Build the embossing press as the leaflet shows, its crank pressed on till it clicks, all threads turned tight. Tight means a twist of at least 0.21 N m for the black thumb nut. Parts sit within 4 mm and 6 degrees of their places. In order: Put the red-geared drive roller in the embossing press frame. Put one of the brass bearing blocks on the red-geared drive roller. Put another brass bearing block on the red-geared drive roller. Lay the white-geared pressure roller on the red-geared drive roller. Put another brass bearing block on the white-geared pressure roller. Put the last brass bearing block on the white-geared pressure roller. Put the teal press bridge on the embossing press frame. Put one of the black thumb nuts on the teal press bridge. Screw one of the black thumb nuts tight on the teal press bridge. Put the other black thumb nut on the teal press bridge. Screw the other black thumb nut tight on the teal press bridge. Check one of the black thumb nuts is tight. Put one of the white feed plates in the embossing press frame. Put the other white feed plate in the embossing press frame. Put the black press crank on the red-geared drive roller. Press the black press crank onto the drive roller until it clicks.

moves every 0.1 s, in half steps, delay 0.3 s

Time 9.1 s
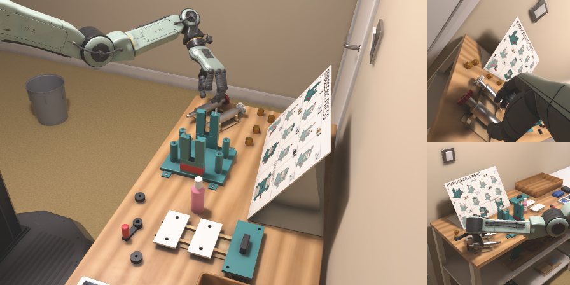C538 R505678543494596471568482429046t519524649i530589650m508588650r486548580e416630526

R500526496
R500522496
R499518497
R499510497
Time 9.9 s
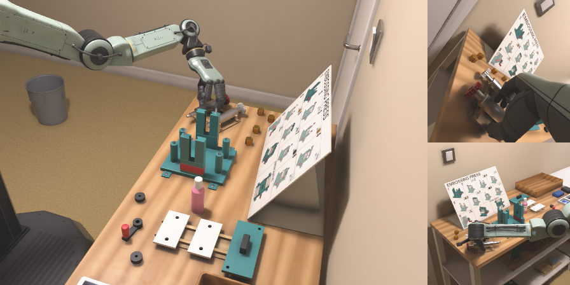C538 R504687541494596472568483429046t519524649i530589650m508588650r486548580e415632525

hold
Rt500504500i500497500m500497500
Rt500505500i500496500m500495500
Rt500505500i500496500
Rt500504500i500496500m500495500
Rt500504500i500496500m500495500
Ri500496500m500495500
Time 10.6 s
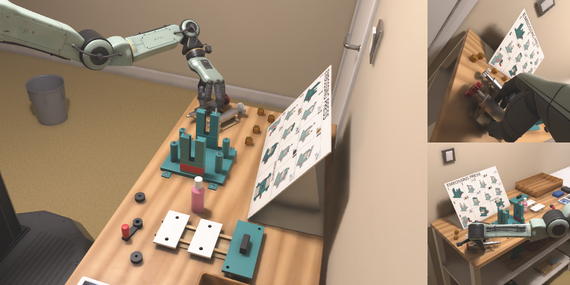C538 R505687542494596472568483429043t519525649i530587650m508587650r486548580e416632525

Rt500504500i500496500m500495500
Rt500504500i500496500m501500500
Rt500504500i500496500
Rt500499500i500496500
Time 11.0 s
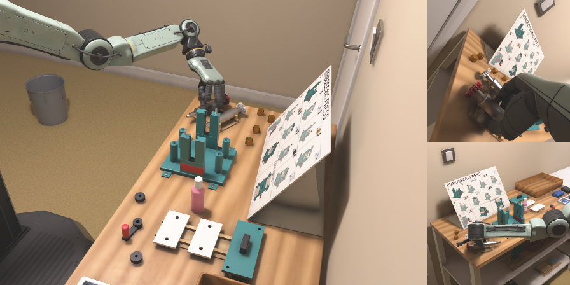C538 R505687542494596472568483429030t520531649i530582650m508580650r486548580e416632525

Rt500506498i500498499m499495498
Rt502520494i499491497m499489496r500500497
Rt503534488i498486495m499483494r500500496
Rt504537486i498484495m499483493
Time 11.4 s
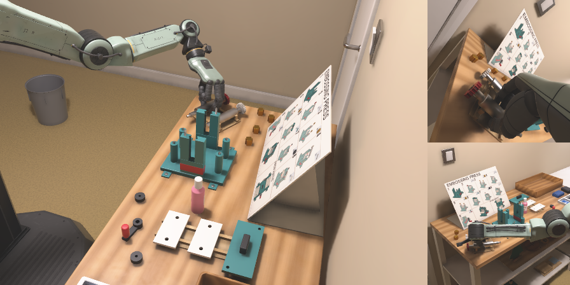C538 R505687542494596472568483429027t520533649i531578650m509580650r486548580e416632525

R500496500i498484495m499483493r500500496
Rm499482493
R501488498r500500497
R501474498r500501497
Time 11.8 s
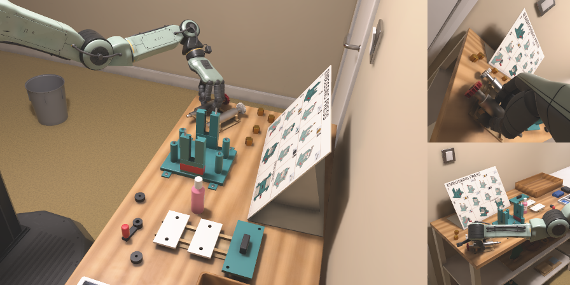C538 R504687542494596472568483429023t520535648i530577649m508578649r486548576e415632525

R500456496502498496500
R497440488501496492500r500501497
R496430479502496490500
R495432472504494486500r500501497
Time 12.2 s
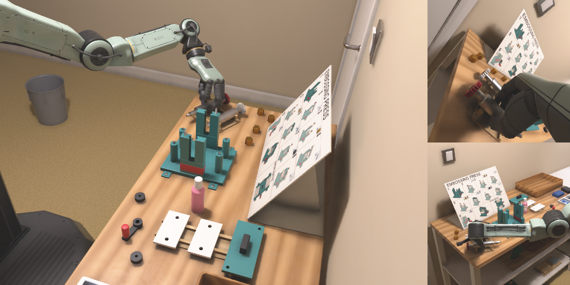C538 R505685541494596472568483429023t520535648i531577649m508577650r486549572e415632525

R493440465504494486500
R492444462504494486500
R493442456503490484500r500501499
R492442442500488485500
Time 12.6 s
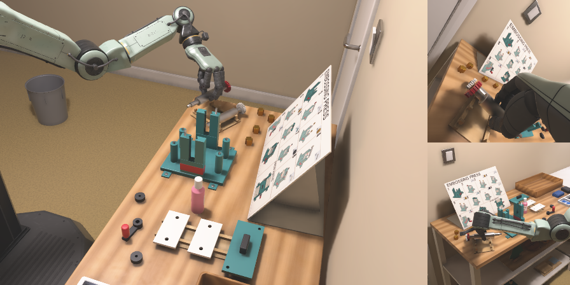C538 R504672537502596474569480431022t520535648i531577649m508577650r486550569e411640520

R490440431500486485500
R490438417497482486500
R488438399494478489500
R488442384491476496500
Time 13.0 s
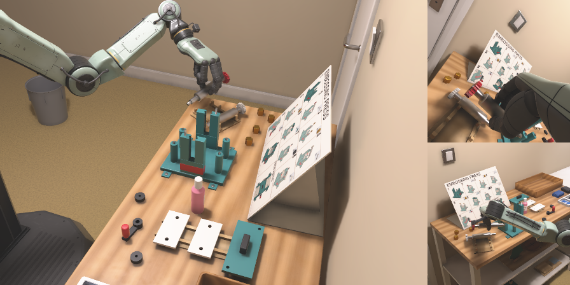C538 R503661527515596476572473436022t520535648i531577649m508577650r486551568e406650513

R489454378488476503500
R492474381488476512500
R495496389489476521500
R495514409491480527500
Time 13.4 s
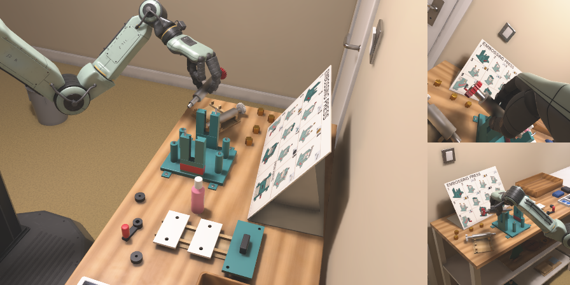C538 R502648506525594476579466450022t520535648i531576649m508577650r486551567e401658500

R497530436494486524500
R499534462497492516500
R498530484498498510500
R499518497t502536486m499483493
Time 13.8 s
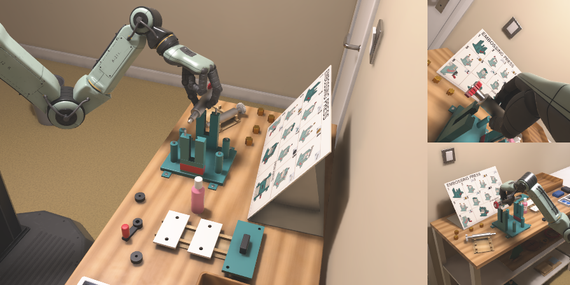C538 R500648481516595473591475467022t520535648i531576649m508577650r486551567e402661487

R499508502
hold
R498496499
R498496499
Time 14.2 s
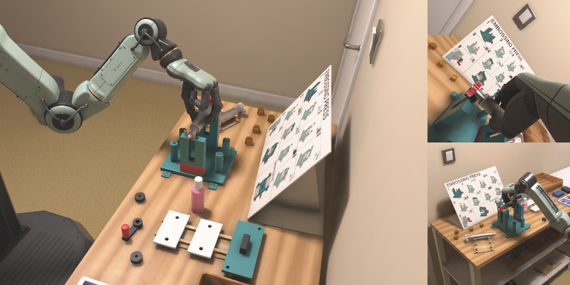C538 R500655476509595472594483471022t520535648i531577649m508577650r486551567e402661484

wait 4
R497494501
hold
hold
hold
R498494499500498500500
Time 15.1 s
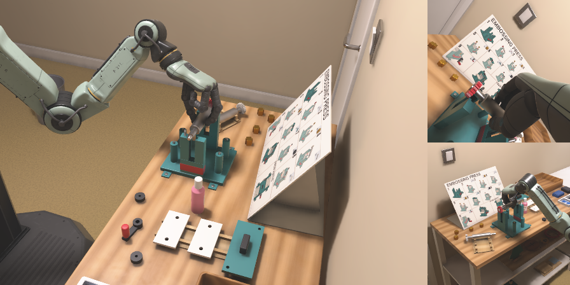C538 R499656476509595471594483471022t520535648i531577649m508577650r486551567e401662484

R498496499
R497500501503498499500
R499502502503498499500
R500504500500498500500
R497506501
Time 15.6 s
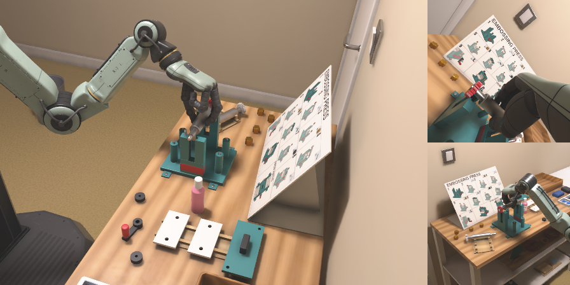C538 R499656476509595472594483472022t520535648i531577649m508577650r486551567e401662484

R497510501
R499514502
R500522500
R498528499
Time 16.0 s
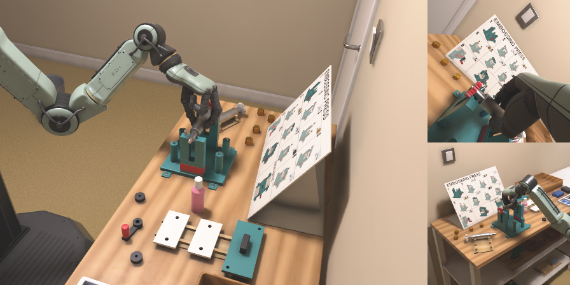C538 R499658476509596472595483473022t520535648i531577649m508577650r486551567e400663483

R498530499
R497528501
R497528501t501536485
R499528502
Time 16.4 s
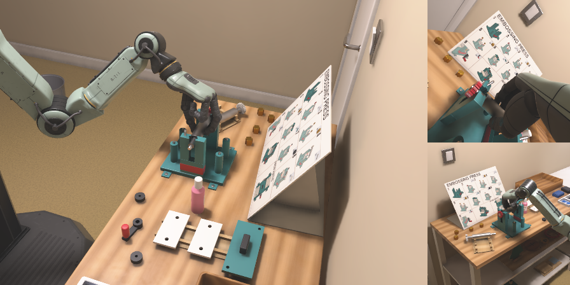C538 R499664476509596472595483473022t520535648i531577649m508577650r486551567e397665483

R500526500
R498524499
R498516499
R499508502
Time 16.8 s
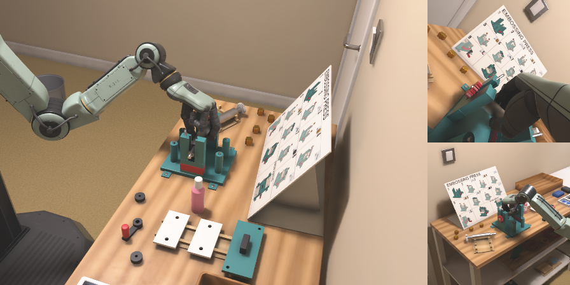C538 R499672476509596472595483473022t520535648i531577650m508577650r486551567e393667482

R499502502
hold
R498496499
hold
